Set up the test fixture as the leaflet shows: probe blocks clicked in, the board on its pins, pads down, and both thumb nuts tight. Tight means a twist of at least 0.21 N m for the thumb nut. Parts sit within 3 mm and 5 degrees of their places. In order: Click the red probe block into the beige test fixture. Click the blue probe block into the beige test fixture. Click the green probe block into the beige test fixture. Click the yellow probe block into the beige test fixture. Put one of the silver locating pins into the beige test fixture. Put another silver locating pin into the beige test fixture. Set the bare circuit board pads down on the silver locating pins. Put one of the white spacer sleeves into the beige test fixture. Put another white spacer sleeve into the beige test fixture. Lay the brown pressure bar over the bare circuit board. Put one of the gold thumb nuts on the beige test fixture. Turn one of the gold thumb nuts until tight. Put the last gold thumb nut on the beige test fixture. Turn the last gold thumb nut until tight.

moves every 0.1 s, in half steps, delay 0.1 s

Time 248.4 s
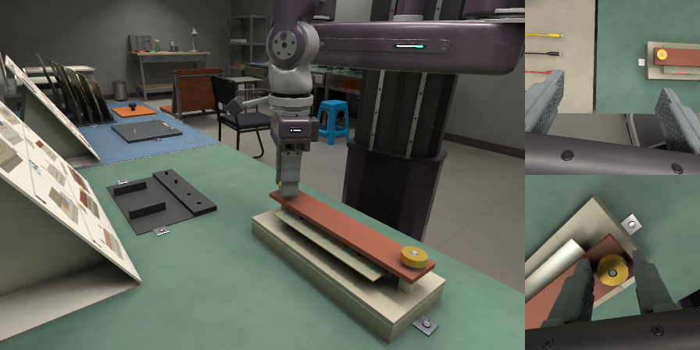C523 R513561380500600499488501599041e515434389 L599497318449582474453500588094e610396374

R500500502500502500482
hold
hold
hold
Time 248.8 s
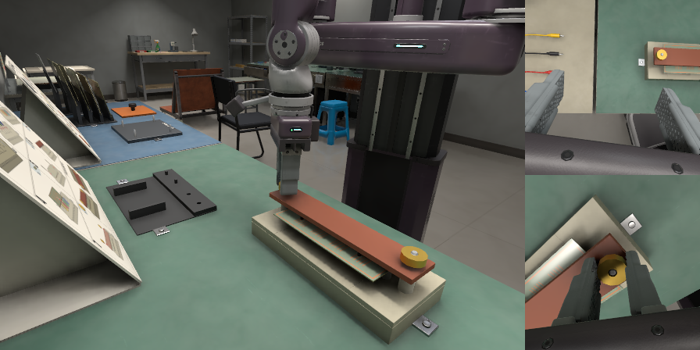C523 R513561380500600500489500599028e515434389 L599497318449582474453500588094e610396374

R500500502500508500493
R500500502500546500504
R500500502500588500500
R500500502500608500500
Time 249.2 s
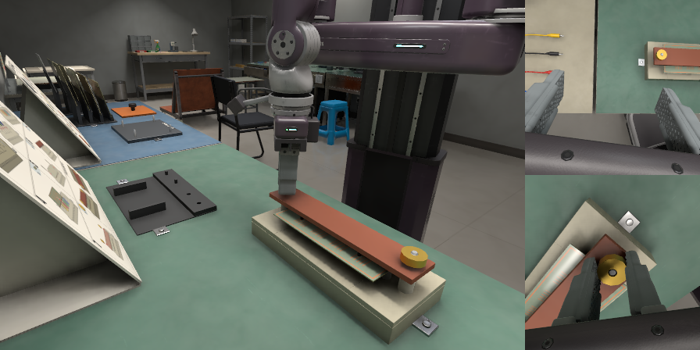C523 R513561380500600500522500598028e516434389 L599497318449582474453500588094e610396374

R500500502500610500500
R500500502500610500500
R500500502500610500500
R500500502500608500500
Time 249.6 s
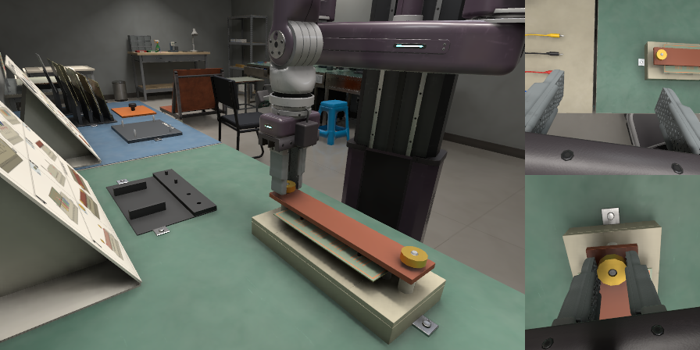C523 R513561380499600500587501549028e516434389 L599497318449582474453500588094e610396374

R498500502500608500500
R498500500498608500500
R498500500498608500500
R498500502500602500500
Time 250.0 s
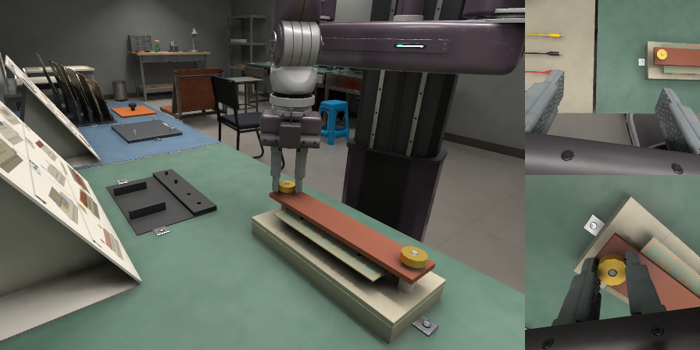C523 R514561380499600500592501462028e516435390 L599497318449582474453500588094e610396374

R498498502500594498500e495498484 Le500502500
R498498502500596500500
R498498502500602500500
R498498502500588500500
